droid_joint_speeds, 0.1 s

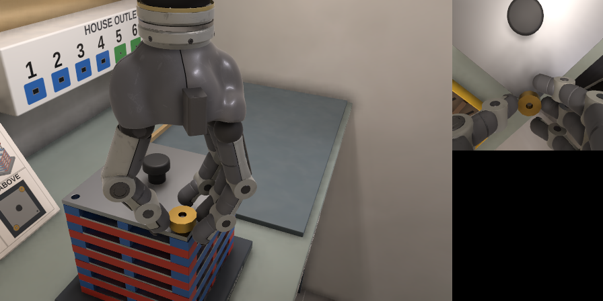R joints -17 19 22 104 -27 68 149, 480 292 202, 0 0 -100, -59 -81 0, 26, tips 0 -23 176, 30 14 176, 0 26 179, -30 15 176. Torso joints 764. Base. Camera 269 530 462, 47 -72 -51, -82 -57 4

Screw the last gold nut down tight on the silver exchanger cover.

[0.21, 0.02, 0.25, 0.01, -0.11, 0.01, -1.69, 0.78, 0.000, -0.016, 0.001, 0.000, 0.016, 0.000, 0.000, 0.000, 0.000, 0.000, 0.016, 0.000, 0.000, 0.000, 0.000, 0.00]
